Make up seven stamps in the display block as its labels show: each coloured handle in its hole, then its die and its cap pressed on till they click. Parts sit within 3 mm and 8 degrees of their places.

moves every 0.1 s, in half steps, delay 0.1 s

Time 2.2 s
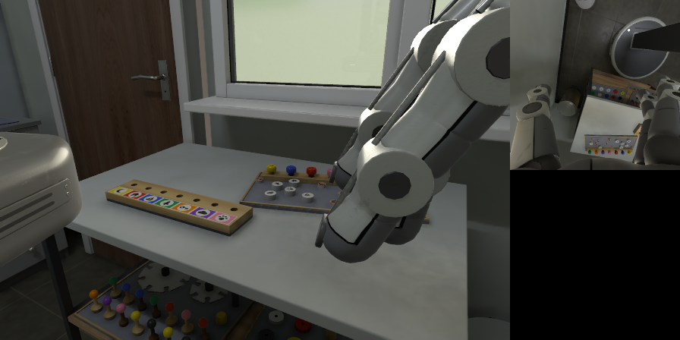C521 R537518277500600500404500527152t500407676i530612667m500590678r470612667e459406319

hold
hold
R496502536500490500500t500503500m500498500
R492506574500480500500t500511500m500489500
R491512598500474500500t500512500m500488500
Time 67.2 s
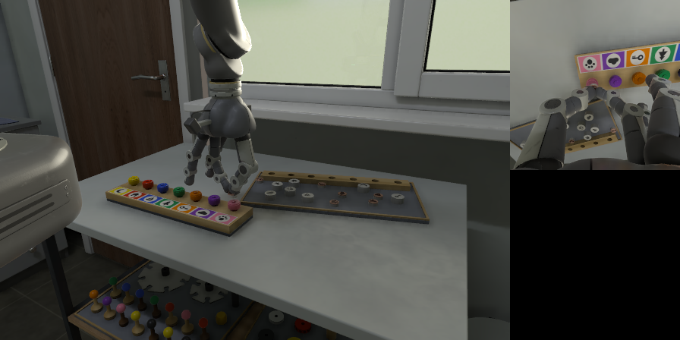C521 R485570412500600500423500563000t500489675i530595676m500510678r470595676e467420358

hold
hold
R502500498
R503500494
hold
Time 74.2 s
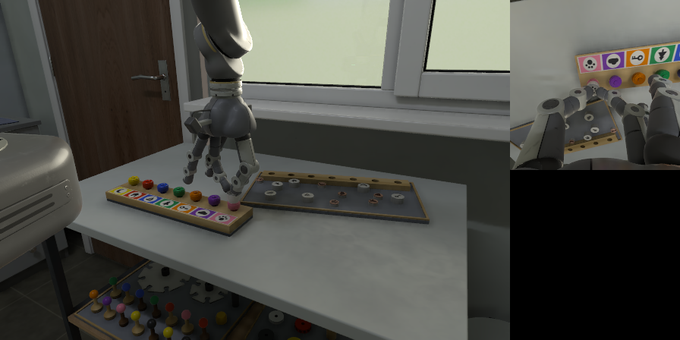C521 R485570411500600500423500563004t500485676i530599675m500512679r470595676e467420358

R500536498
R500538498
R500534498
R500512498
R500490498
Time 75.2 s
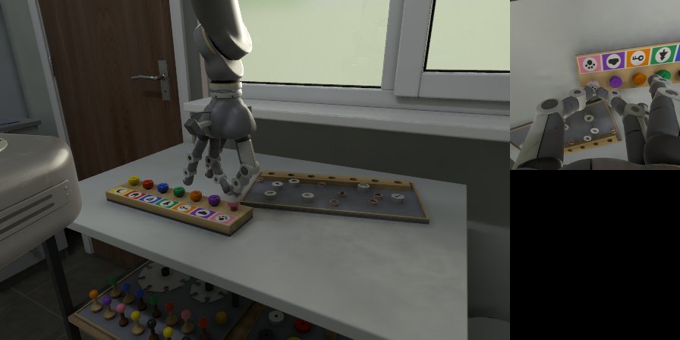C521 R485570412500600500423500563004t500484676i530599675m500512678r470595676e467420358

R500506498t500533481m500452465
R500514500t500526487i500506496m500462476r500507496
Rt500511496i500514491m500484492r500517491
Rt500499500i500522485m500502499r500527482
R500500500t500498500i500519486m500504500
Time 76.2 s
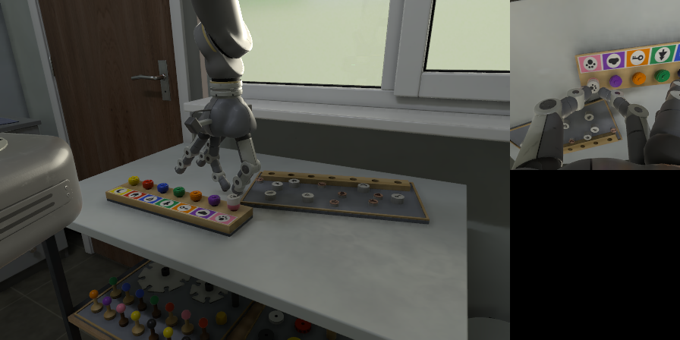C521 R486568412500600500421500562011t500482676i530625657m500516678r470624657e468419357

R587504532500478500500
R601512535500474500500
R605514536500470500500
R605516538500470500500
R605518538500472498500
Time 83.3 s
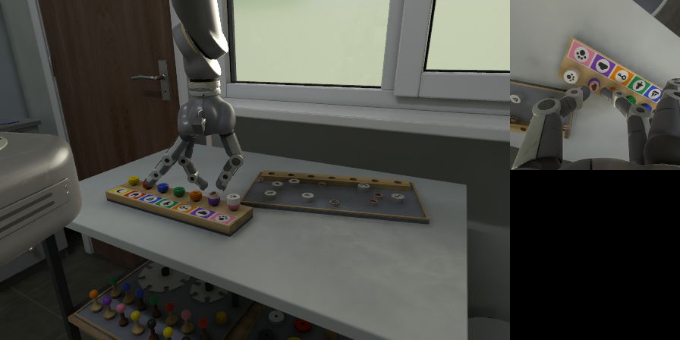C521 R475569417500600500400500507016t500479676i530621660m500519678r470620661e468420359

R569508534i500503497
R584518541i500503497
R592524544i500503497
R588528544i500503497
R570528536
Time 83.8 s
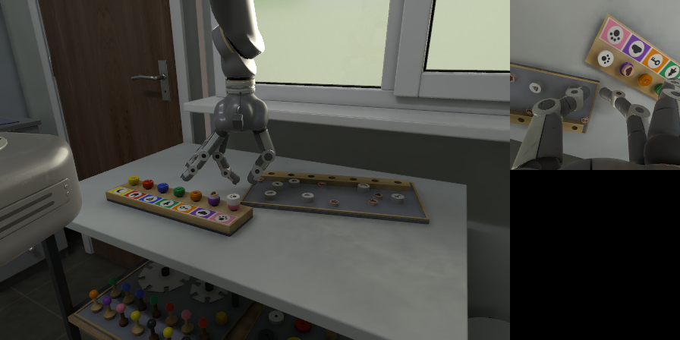C521 R494571426500600500400500507016t500479676i530619662m500518678r470625657e478429362

R551524526i500503497
R527520513i500503497
R506516503
R498508500i500505496
hold
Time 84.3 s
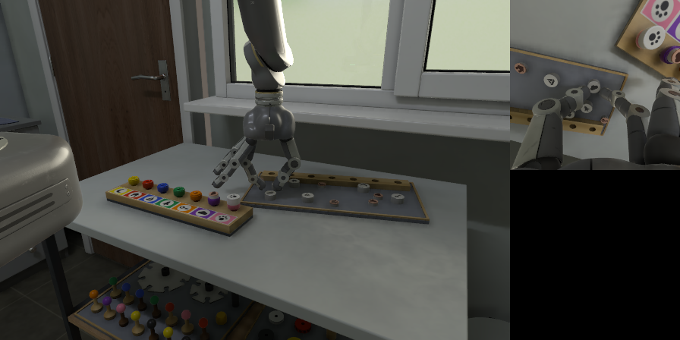C521 R505578432500600500400500507015t500479676i530616665m500518678r470625657e485438367

Ri500505496
Ri500505496
Rt500505500i500504496m500496500
R500508502
R500516502t500506500i500503497m500495500
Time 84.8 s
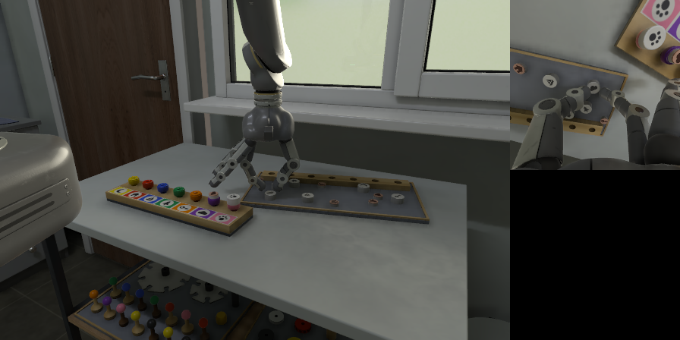C521 R505578432500600500400500507010t500482676i530621660m500516678r470625657e485438367

Rt500506500m500495500
R500504500t500505500m500495500
Rt500505500m500501500
R498500498t500512494i500502498m500481491r500497503
R498490498t500524486i500499501m500463478r500494505
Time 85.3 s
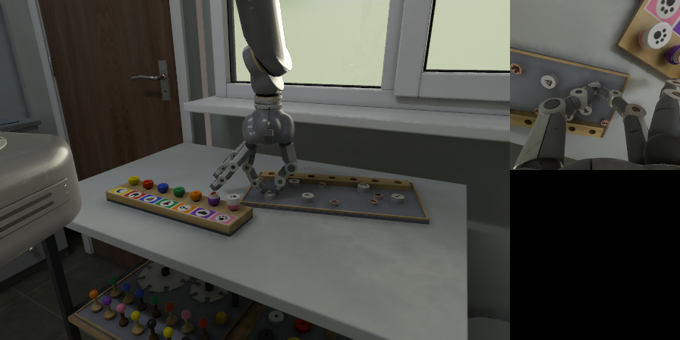C521 R505579433500600500400500507004t500487676i530620661m500514679r470625657e485439367

R496476498t500533479i500495504m500450465r500493506
R483464492i500493505r500492506
R466460484i500492506r500492506
R439458469i500492505r500492506
R418460459i500492505r500492505
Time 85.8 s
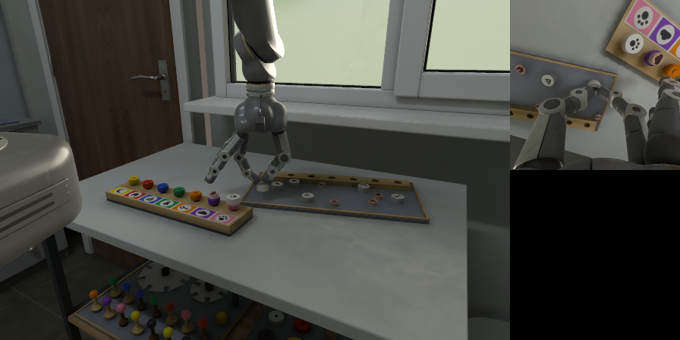C521 R497570429500600500400500507004t500487676i530611668m500514679r470613666e479430362

R407466453i500494504r500492505
R407476453i500493504r500492505
R424490461r500492505
R445502472i500497502r500492504
R470512485i500497501
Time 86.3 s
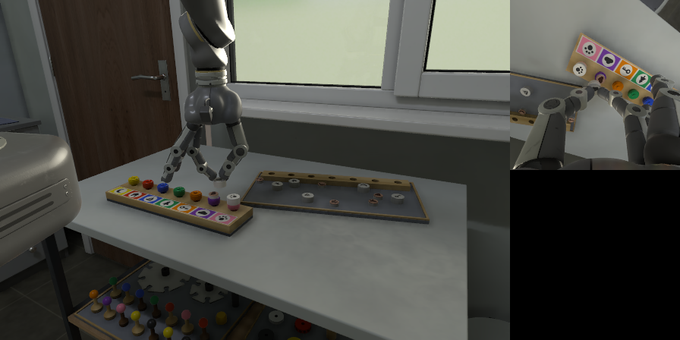C521 R476565418501600500400501507004t500487676i530602674m500514679r470601674e467419357

R490516495
R500512500i500499500r500496502
Ri500497501
Ri500496502r500497501
hold
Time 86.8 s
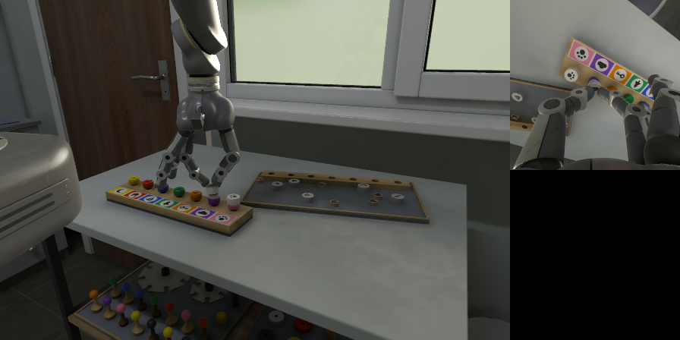C521 R474568417500600500400500507004t500487676i530598675m500514679r470595676e467420358

hold
R502504498
R502510498
R502520500
R502528502
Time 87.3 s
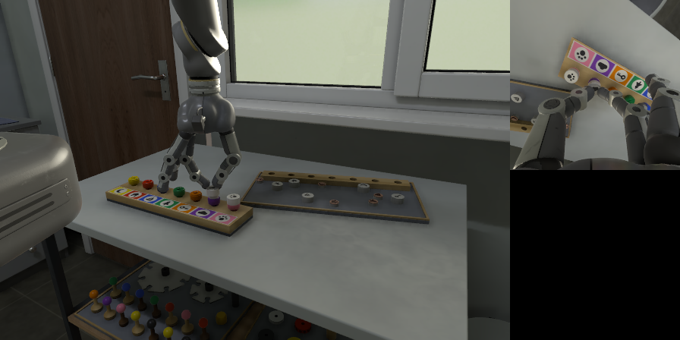C521 R475569417500600500400500507004t500487676i530595676m500514679r470594676e468420359

R500532500
R498536498
R500538498
R500534498
R500512496
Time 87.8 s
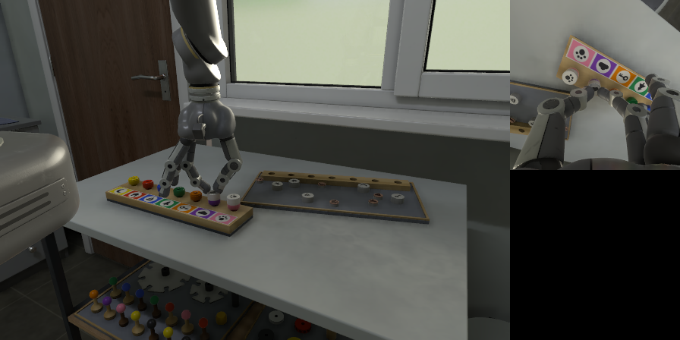C521 R475572417501600501400501507004t500487675i530595676m500514678r470594676e469422361

R500490496
R500484498
hold
hold
hold
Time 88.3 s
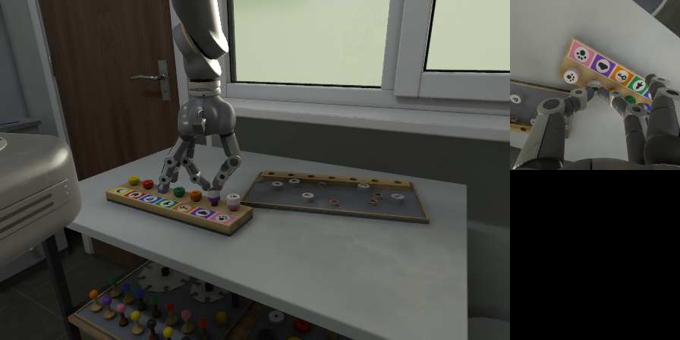C521 R475570417500600500400500507004t500487675i530595676m500514679r470594676e468421359

hold
R500506500t500532480r500501500
R500514500t500525487i500507496m500460476r500508496
Rt500509495i500517491m500482491r500517491
Rt500497500i500527482m500499499r500526484
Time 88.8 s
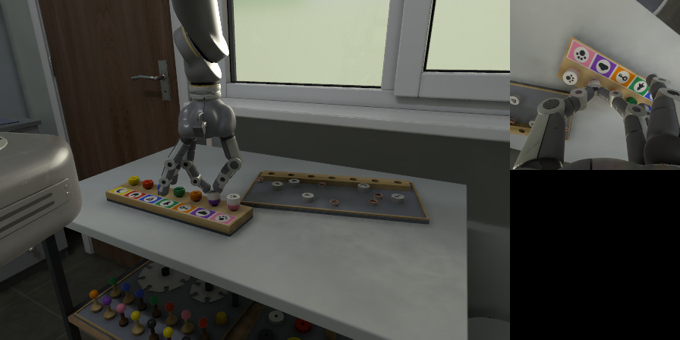C521 R475572417500600500400500507004t500487675i530599675m500514679r470599674e468421360

Rt500495500m500502499r500521486
R500496500i500511491m500503500r500513489
R500484500t500497501i500506495
R502472504500502500500m500501500r500504496
R514478522500504500500
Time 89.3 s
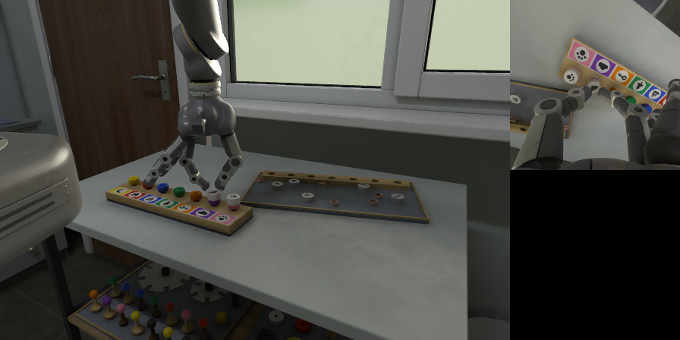C521 R475568417500600500400500508011t500482676i530624657m500516678r470620661e467420359

R527492545500508500500r500505496
R541508567500512500500t500501500r500505496
R549516584500516500500
R552520590500516500500
R554524590500516500500
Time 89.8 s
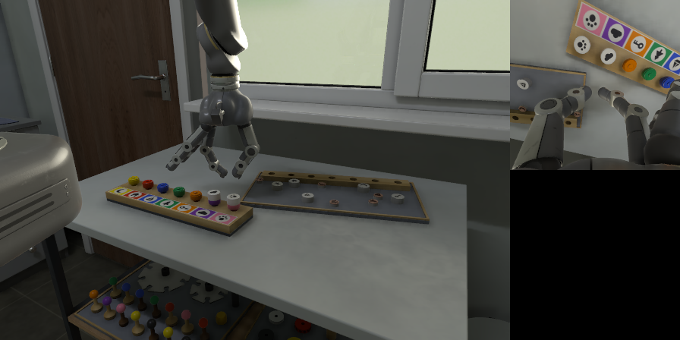C521 R484569434500600500402500518010t500482676i530625657m500516678r470624658e472427365

R554526590500516500500
R553528586502516498500
R542526571502514498500
R531522552502510498500
R515518528
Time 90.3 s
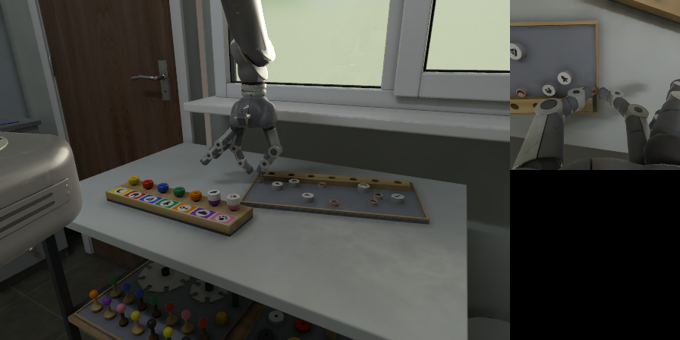C521 R498577457499600499405500533010t500482676i530625657m500516678r470624658e478447382

R505516509
R500508500
hold
hold
R498508502t500505500m500497501r500501499
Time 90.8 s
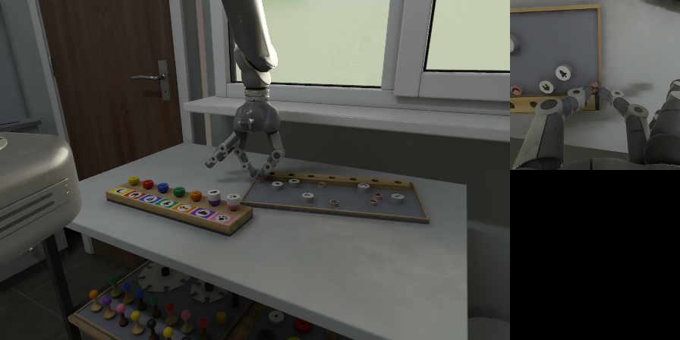C521 R499579458500600500406500533010t500482676i530625657m500516678r470624658e479449383

R496516502m500496501
R498512502t500506500m500495500
Rt500506500m500494500
R498502500t500501499m500498499
Rt500510496i500497503m500486494r500500499
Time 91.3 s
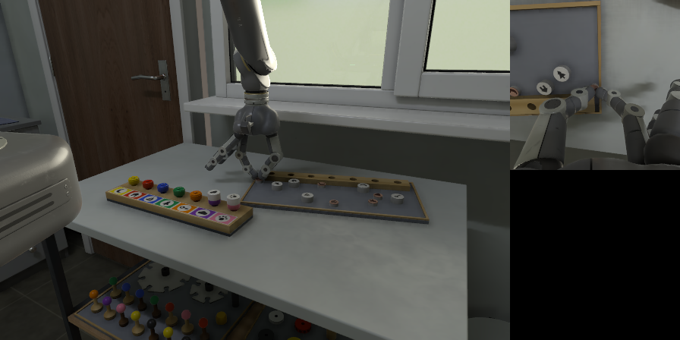C521 R499581458500600500406500533000t500488676i530625657m500510679r470623659e479450383

Rt500522489i500494505m500467481r500497502
R500500500t500532481i500493506m500453467r500494505
R500488500t500534479i500492506m500451464r500494505
R496476498i500492506r500495504
R482472482i500492506r500496503
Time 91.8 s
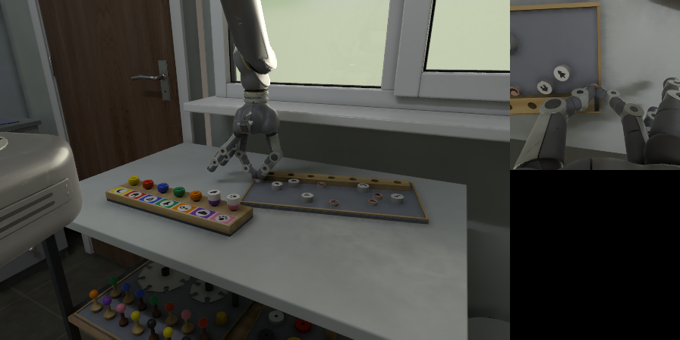C521 R498578458500600500406500533000t500489676i530615665m500510678r470613667e478449383

R464476464i500492505r500496503
R444474446i500492505
R429472430i500492505r500498501
R424472423i500492505r500498501
R424476423
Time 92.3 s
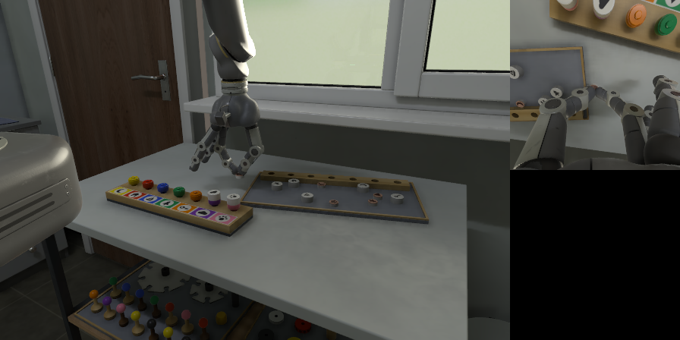C521 R483571442501600501406500533000t500489676i530603673m500510678r470608670e471432373

R422480423i500496502r500497502
R424484425r500496502
R437492437
R453502453i500498501
R477512475r500496502
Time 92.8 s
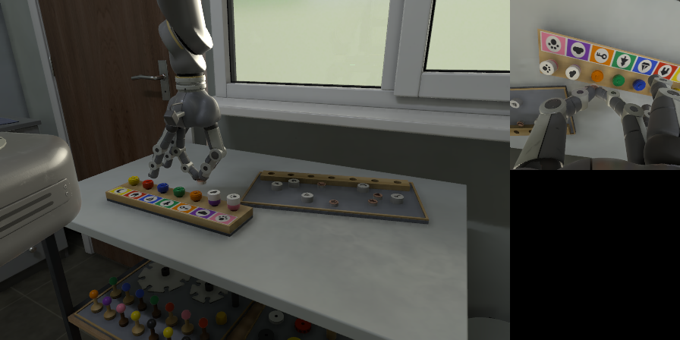C521 R465568425501600501406500533000t500489676i530599675m500510678r470603672e462421365

R493516493
R500512500r500495502
hold
Ri500499500r500497501
Rr500496501
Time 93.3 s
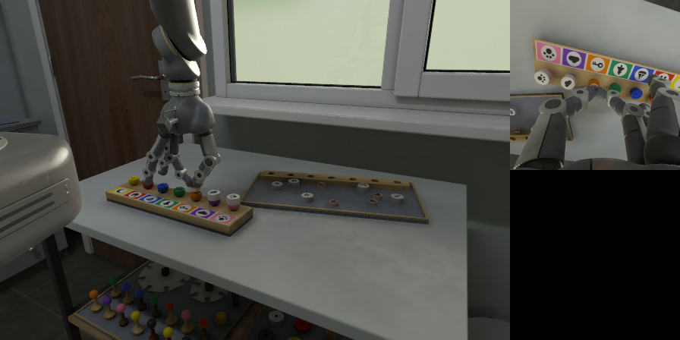C521 R464571423500600500406500533000t500489676i530598676m500510678r470598675e461421366

hold
R500504500i500498501r500498501
R500506498
R500514498
R498520498
R498526500
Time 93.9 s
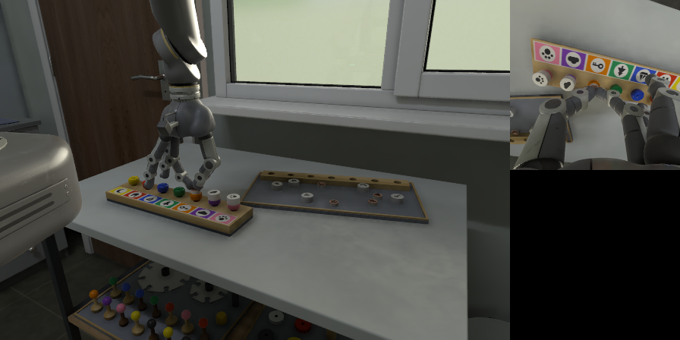C521 R464572423500600500405500533000t500489676i530595677m500510678r470594676e461422367

R500536500
R500540500
R500536498
R498512498
R498490498
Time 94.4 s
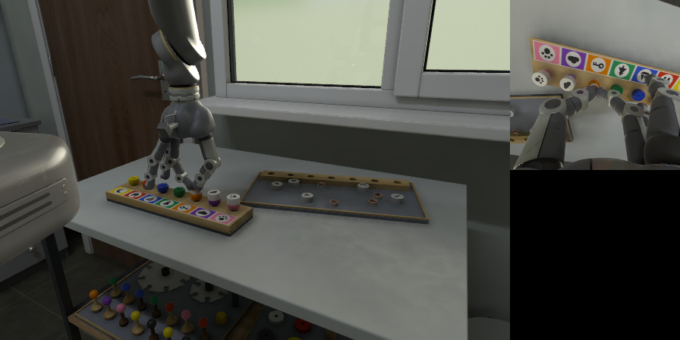C521 R464573423501600501406501533000t500489675i530595677m500510678r470594676e461422368

R498486498
hold
R500496500
hold
hold
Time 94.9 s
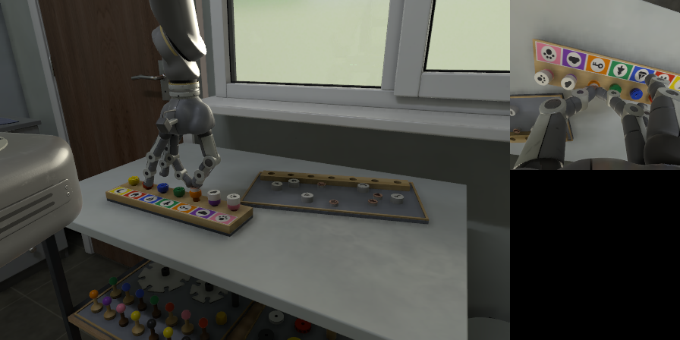C521 R464571423500600500406500533000t500489675i530595677m500510678r470594676e461421366

hold
hold
R500508500t500530482i500503498m500455468r500503499
R500514500t500515491i500514492m500473484r500514493
R500510500t500497499i500517491m500498497r500521487
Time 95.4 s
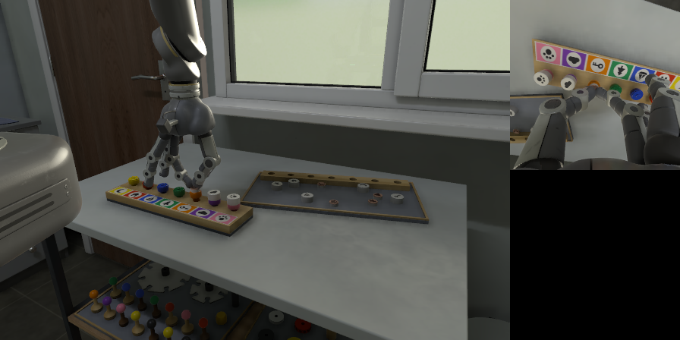C521 R464572423500600500406500533000t500489675i530596676m500510678r470596676e461421366

Rt500491501i500522487m500508500r500524484
Rt500490501i500517488m500510500r500518487
R500496500t500492501i500512490
R500484500t500497500i500507494m500504500r500504496
R504472498
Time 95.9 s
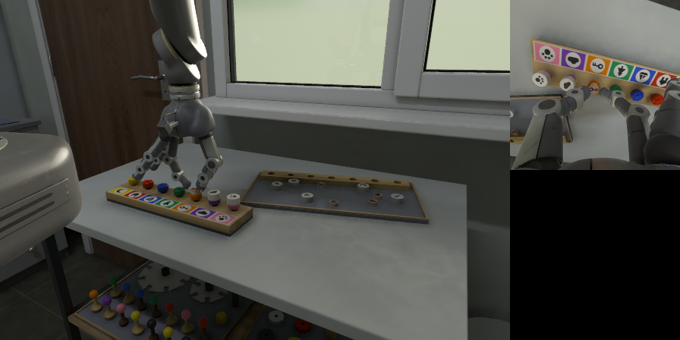C521 R463571423500600500406500533016t500479676i530623658m500519678r470624658e461421366

R528478499
R556490502m500499500
R586498503
R604500503
R611502500
